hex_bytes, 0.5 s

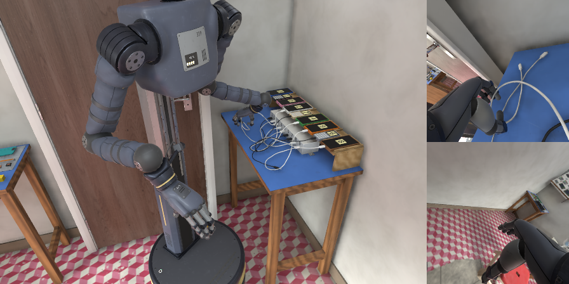R -88 611 548, 0 100 0, 88 0 -48, 96, tips 15 -12 123, 21 106 124, 4 106 125, -13 107 122, -28 104 102. L 129 790 1393, -4 99 12, 87 9 -48, 32, tips 17 -22 106, 21 -62 115, 4 -77 122, -12 -70 114, -24 -62 101. Base. Camera 830, -3 54 84, 100 5 0

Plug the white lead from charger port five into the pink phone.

800800800800800800000800800800800800800800800800800800800800800800848785678800800800A518008008008007E88197FF7E881A8007F580D7FE7DE813800800800
